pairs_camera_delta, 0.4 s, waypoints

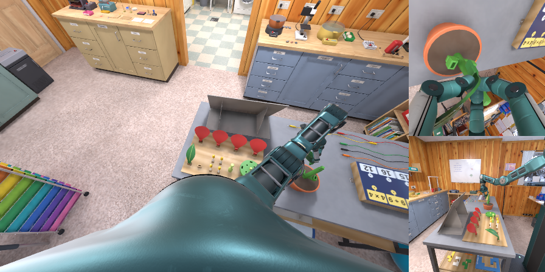R 494 101 668, 45 76 47, 66 7 -75, 0, tips 0 -12 152, 6 3 150, -6 3 152. Base. Camera 819, 0 -53 -85

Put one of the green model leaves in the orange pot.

position x=-14 y=+27 z=+7 rotation rx=-4.6 ry=+0.9 rz=+7.1 grip=+7 thumb thumb_x=+0 thumb_y=+18 thumb_z=-10 index index_x=-17 index_y=-10 index_z=-13 middle middle_x=+20 middle_y=-12 middle_z=-15 | base forward=+0 left=+0 turn_left=+0.0
